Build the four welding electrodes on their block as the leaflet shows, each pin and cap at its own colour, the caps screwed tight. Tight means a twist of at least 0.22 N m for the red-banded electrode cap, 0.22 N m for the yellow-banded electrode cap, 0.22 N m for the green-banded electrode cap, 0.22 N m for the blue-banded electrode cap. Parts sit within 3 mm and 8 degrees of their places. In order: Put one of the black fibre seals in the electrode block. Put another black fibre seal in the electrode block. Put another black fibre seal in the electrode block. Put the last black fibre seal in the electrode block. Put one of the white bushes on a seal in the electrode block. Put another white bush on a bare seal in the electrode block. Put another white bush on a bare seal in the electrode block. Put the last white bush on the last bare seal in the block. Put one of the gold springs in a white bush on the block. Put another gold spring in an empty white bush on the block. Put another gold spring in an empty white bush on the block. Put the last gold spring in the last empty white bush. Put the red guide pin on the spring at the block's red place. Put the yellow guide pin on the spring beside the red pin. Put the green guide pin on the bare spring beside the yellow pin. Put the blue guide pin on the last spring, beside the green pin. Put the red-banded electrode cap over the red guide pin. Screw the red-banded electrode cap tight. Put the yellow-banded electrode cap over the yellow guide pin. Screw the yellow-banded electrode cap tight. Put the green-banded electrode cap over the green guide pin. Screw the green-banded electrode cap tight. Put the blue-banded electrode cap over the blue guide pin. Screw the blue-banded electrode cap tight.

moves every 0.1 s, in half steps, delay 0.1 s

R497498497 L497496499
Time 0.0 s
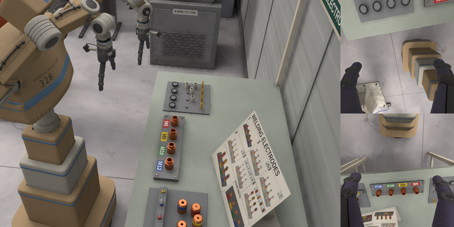C542 R446724556500600500522500598126t500426646i500574647e401657522 L478744632500600500478500402126t500575646i500426647e438669668

R497494497 L497492499
R495482498e492478501 L497482497e503486497
R495468498e486454497 L495466498e503468497
R495454498e485444500 L495452498e502458495
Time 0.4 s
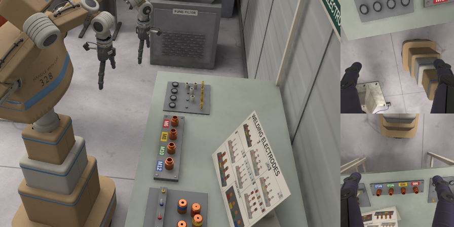C542 R446722556500600500522500598126t500426646i500574647e400655522 L478741632500600500478500402126t500575646i500426647e438667667

R495446498e490450507 L497444497e499454494
R497446497e496456506 L497446497e501454493
R498454496e502462504 L497454499e502458495
R497454499e502462504 L497454499e502458495
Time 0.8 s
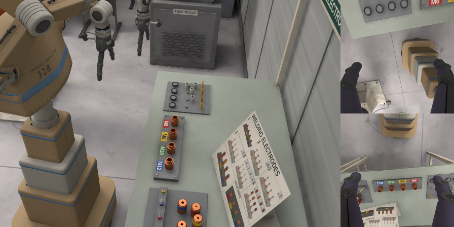C542 R445711556500600500522500598126t500426646i500574647e397643522 L478730632500600500478500402126t500575646i500426647e438657667

R496456500e502462504 L497456497e503460497
R495456498e502460504 L497454497e503460497
R497458497e503462503 L496454500e503460497
R497462497e506464499 L496460500e504462498
